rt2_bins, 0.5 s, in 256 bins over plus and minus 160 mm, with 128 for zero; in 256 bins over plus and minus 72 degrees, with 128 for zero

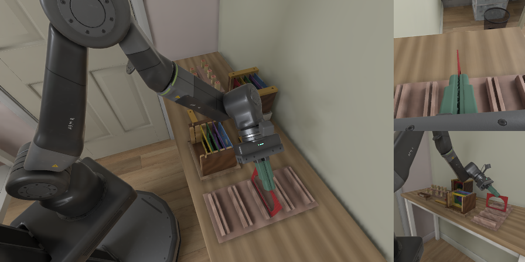R 340 -507 123, -52 -62 -58, -76 65 0, 1. Camera 102 -472 576, 51 37 -78, 53 -84 -6

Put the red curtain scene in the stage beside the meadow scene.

0 133 159 198 128 128 128 255
